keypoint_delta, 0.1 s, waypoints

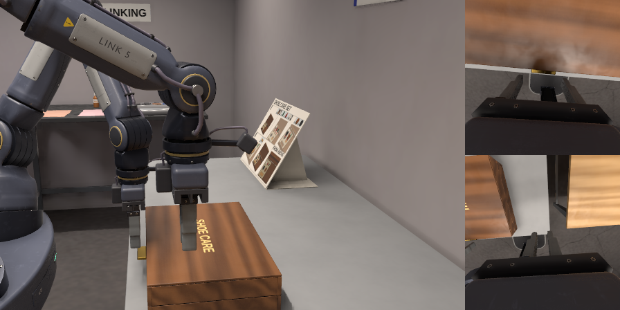R -63 292 674, 0 100 0, 18 0 -98, 20. L -209 422 994, 0 100 0, 19 0 -98, 80. Base. Camera 1366, 0 24 97, 100 -1 0

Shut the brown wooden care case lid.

R500500500499500500500500500 L495473500497501501498500502 B500500500
